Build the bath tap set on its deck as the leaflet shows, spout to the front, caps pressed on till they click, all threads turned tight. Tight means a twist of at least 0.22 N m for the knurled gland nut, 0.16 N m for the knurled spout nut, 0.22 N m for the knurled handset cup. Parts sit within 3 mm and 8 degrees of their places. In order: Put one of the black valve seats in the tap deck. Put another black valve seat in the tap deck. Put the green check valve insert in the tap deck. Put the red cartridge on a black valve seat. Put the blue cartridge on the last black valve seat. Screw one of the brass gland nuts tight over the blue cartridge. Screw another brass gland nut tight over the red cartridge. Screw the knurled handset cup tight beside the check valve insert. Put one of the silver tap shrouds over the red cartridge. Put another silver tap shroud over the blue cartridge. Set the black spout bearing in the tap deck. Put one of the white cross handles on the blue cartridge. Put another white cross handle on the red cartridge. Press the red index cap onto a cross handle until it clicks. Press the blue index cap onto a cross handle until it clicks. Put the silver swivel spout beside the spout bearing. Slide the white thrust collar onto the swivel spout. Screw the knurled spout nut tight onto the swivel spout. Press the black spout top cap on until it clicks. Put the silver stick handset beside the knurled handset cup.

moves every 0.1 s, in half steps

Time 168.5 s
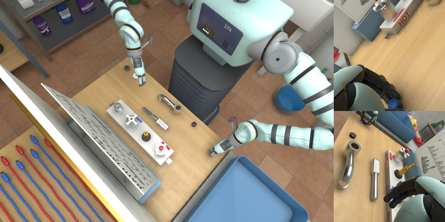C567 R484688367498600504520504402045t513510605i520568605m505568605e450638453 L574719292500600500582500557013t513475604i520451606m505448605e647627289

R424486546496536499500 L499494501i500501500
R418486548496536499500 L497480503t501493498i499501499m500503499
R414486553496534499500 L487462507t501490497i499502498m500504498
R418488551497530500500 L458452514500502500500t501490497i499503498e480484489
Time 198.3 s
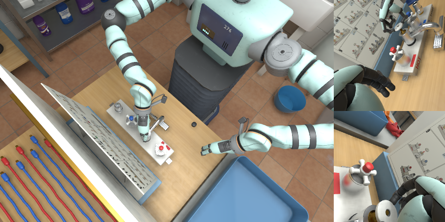C567 R494694305501600500494500400019t514517591i515560591m505538553e461639395 L559684285500600500598500521045t512489604i520432605m505432605e647607292

R500518503
R500520503
R500518503
R500514503
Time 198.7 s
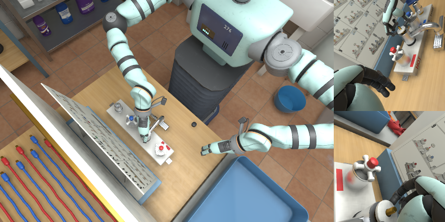C567 R494698304501600500494500400019t514517591i515560591m505538553e462642395 L559684285500600500598500521045t512489604i520432605m505432605e647607292

R500508503
R500502503500500500500
hold
hold
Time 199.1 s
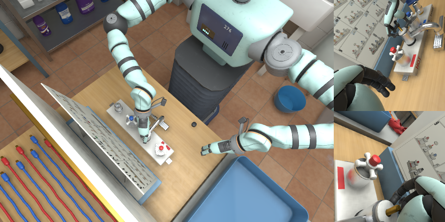C567 R494700304501600500494501400019t514517591i515560591m505538553e462643395 L559684285500600500598500521045t512489604i520432605m505432605e647607292

Rt501507498i500493498
Rt500502499i500497499
Rt500499500i500501500
Rt499498500
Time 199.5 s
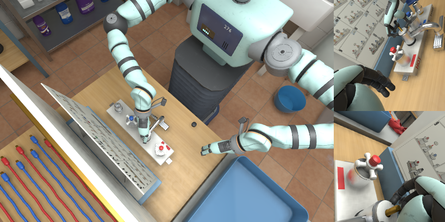C567 R494700304501600500494501400020t514517591i514561591m505538553e462643395 L559684285500600500598500521045t512489604i520432605m505432605e647607292

Rt499497500i500502500
R500494503t499497500i500502500
R500480503t499495500i499506500m500500501
R500462503i499506500m500499505
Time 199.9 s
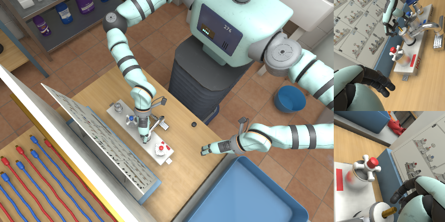C567 R494697304501600500494500400026t513512591i514565592m505538553e462642395 L559684285500600500598500521045t512489604i520432605m505432605e647607292

R500442503m500500505e497458489
R499432504i499502500m500500505
R501444504m500500505
R500464503
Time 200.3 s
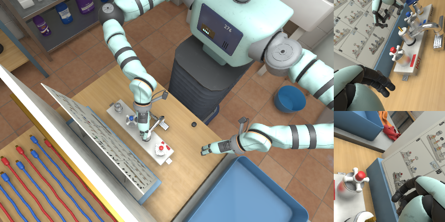C567 R495685305501600500494500400029t513511591i513568592m505537560e460634394 L559684285500600500598500521045t512489604i520432605m505432605e647607292

R500482503
R500492503
Rm500500501
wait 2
Rt501499503i500503504m500500504
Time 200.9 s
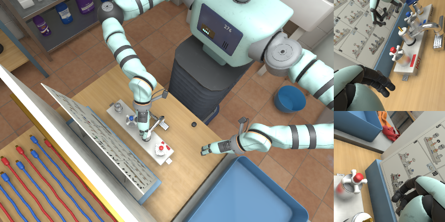C567 R494683305501600500494501400029t513511591i513568591m505537562e460632394 L559684285500600500598500521045t512489604i520432605m505432605e647607292

Rt501493509i502509511m499504519
Rt502486512i502516512m499520535
Rt500482509i504517508m500546538
Rt499485504i505509503m501548525
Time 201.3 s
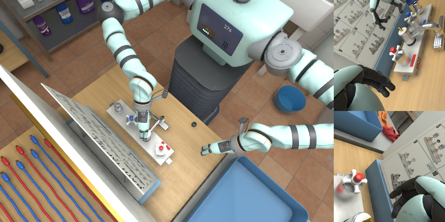C567 R494683305501600500494501400058t514498603i515585604m504553597e460632394 L559684285500600500598500521045t512489604i520432605m505432605e647607292

Rt499492501i504504500m501533508
Rt499497500i503501500m501517500
hold
hold
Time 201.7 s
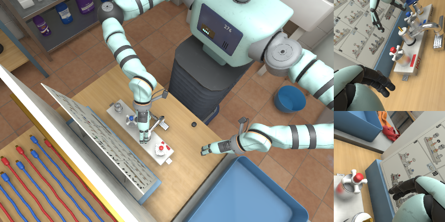C567 R494683305501600500494501400081t513490603i519589604m505589605e460632394 L559684285500600500598500521045t512489604i520432605m505432605e647607292

R494502523t500503501i501494501m500497500
R486508545500502500500t500508501i501489501m500490500
R478514574500506500500t500511501i500487501m500488500
R471518595500508500500t500512500i500488500m500488500
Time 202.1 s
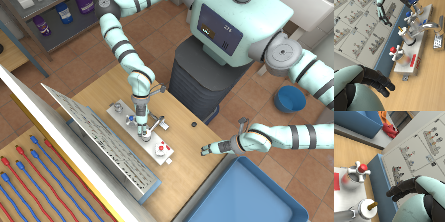C567 R492685313501600500492500400071t513497605i520579605m505581605e455633402 L559684285500600500598500521045t512489604i520432605m505432605e647607292

R468520603500510500500t500511500i500496500m500489500
R466522605501512501500t500504500i500496500m500495500
R468524606503514500500t500502500i500501500m500499500
R468526606501514499500t500505500i500497500m500499500
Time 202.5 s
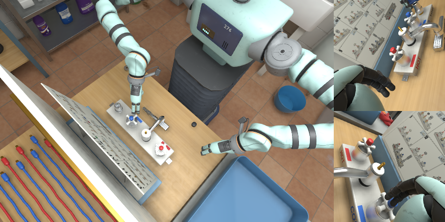C567 R485690336501600500483500401055t513505605i520573606m505573605e449635423 L559684285500600500598500521045t512489604i520432605m505432605e647607292

R468526606500514500500t500502500i500499500m500498500
R468526606501516501500t500504500
R468526606503516500500t500509499i500495500m500494499
R466528605501516499500t500502500i500499500m500499500
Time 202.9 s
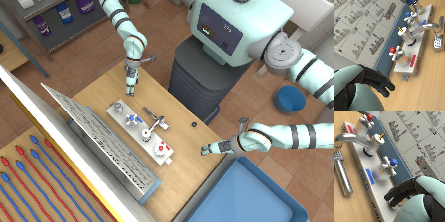C567 R478696359501600500472500404048t513510605i520571606m505570605e448635446 L559684285500600500598500521045t512489604i520432605m505432605e647607292

R466530605500516500500t500498500e516482589
R468530603501514501500
R468532603501514501500
R469534602500512500500
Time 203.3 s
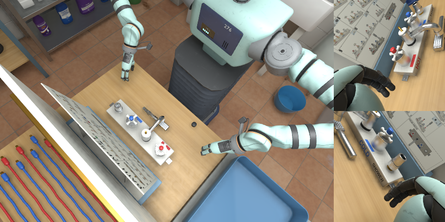C567 R471703381500600500461500408049t513509605i520571606m505570605e453629467 L559684285500600500598500521045t512489604i520432605m505432605e647607292

R472534591500510500500
R476534578501508501500
R483532554
R489526531500502500500
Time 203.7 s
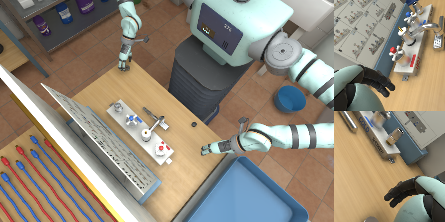C567 R466711398500600500456500410050t513508605i520571606m505570605e459625478 L559684285500600500598500521045t512489604i520432605m505432605e647607292

R496514516
hold
hold
R499510501t500503500i500498500m500497500 L487494516m500501500
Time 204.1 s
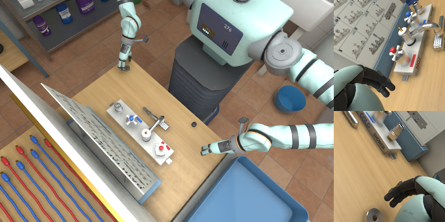C567 R465712399500600500456500410050t513508605i520571606m505570605e459625479 L559684285500600500598500521045t512489604i520432605m505432605e647607292

R497522500t500505500i500495500m500495500 L476496530t501495500i499503500m500503499
R497526500m500495500 L463518551500504500500t501499500i500502500m500501500
R499524501t500505500i500495500m500495500 L454542569500506500500t501493500i499504500m500503500
R501516501t500504500i500495500m500495500 L458558582500506500500t500501500i500501500m500499500e446564463
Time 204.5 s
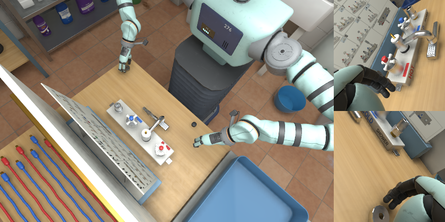C567 R465718399500600500456500410040t513513605i520566606m505565605e459630478 L551688295500600500598500519040t513487604i520434605m505434605e639614286

R500510503t500504500i500494500m500495500 L469562588500506500500i500499500
Rt500504500i500494500m500495500 L486560591500508500500i500499500m500499500
R500500503t500504500i500494500m500495500 L500560591500508500500
Rt500504500i500494500m500495500 L513556581500506500500
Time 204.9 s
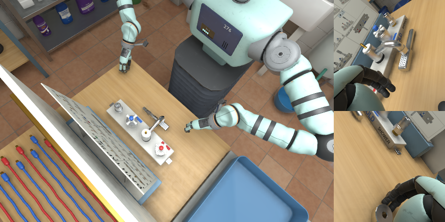C567 R465719399500600500456500410030t513517605i520559606m505559605e459631478 L548703314500600500599500514041t513487604i520434605m505433605e629632281

Rt500505500i500494500m500495500 L520550565500504500500
Rt500501500i500498500m500499500 L519540541
Rt500508498i499496498m500497498 L511530520500502500500
Rt501515496i499493498m500494497 L504516510
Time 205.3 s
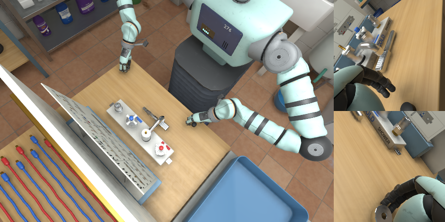C567 R465719399500600500456500410027t513517605i520557606m505557606e459631478 L551712323500600500599500511042t513488604i520434605m505433605e629643283

R500498503t502521494i499491497m500491496
R501480499
R503462489i498490497m500491497
R511452463500498500500e484488470
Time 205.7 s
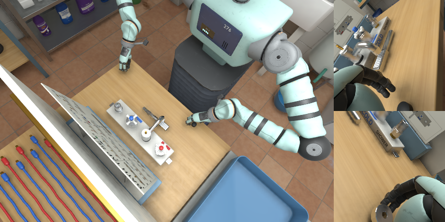C567 R466715398500600500456500410024t513519604i520556605m506557605e458629478 L551713324500600500599500511042t513488604i520434605m505433605e629644284

R521446433500494500500
R525448418500492500500
R528452412500490500500
R529454411499488499500
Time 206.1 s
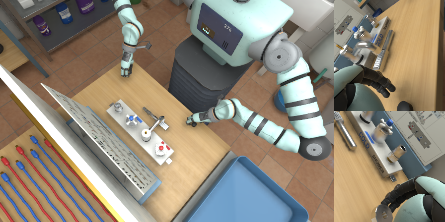C567 R471704380500600500461500408024t513519604i520556605m506557605e453631466 L552713324500600500599500511042t513488604i520434605m505433605e629644284

R529456411499486499500
R529460408500486500500
R529460408499486501500e483508395
R529462408497486500500e488498395
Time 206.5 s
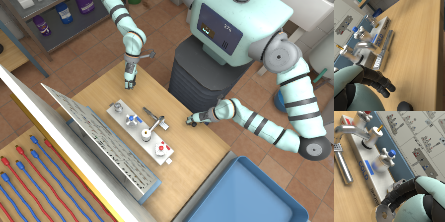C567 R477695359500600501471501404024t513519604i520557605m506557605e448634446 L551713324500600500599500511042t513488604i520434605m505433605e629644284

R529462408499486499500
R529464408499486499500
R531464407497486500500
R531466407499486501500
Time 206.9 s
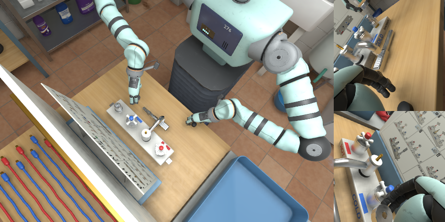C567 R484687338500600500481500402024t513519604i520557605m506557605e448632424 L551713324500600500599500511042t513488604i520434605m505433605e629644284

R529468408500488500500
R529472405499488499500
R528474407497490500500
R527480414497492500500
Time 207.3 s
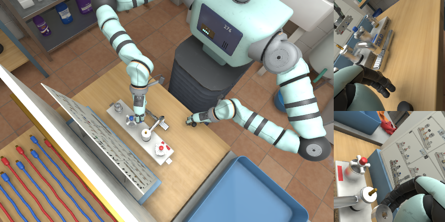C567 R491682317500600501491501400024t513519604i520557605m506557605e454631404 L552713324500600500599500511042t513488604i520434605m505433605e629644284

R524490428497494500500
R515504453497496500500
R506514477
R500510494
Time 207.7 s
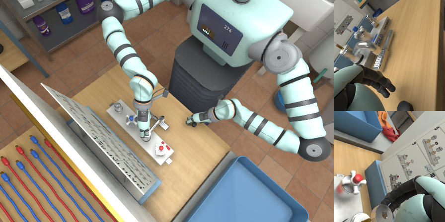C567 R495682304500600501494501400024t513519604i520557605m506557605e460632394 L552713324500600500599500511042t513488604i520434605m505433605e629644284

hold
hold
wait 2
L500498503
hold
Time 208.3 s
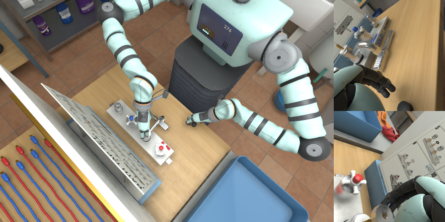C567 R495683304500600500494500400024t513519604i520557605m506557605e460632394 L552713324500600500599500511042t513488604i520434605m505433605e629644284

L501496501
hold
hold
hold
R500512503503500503500
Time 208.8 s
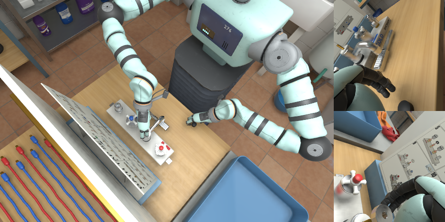C567 R495683304500600500494500400024t513519604i520557605m506557605e460632394 L552712323500600500599500511042t513488604i520434605m505433605e629643284

R501526501506500506500
R501528501504500504500
R501524504503500503500
R500518503
